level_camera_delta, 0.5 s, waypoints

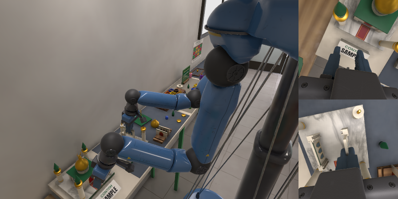R -114 657 800, -14 99 9, 50 -1 87, 4. L -195 631 465, -33 94 9, 28 1 96, 34. Base. Camera 754, 0 50 86, 100 1 0

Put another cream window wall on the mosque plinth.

R500505500500500500496 L500500500 B500500500
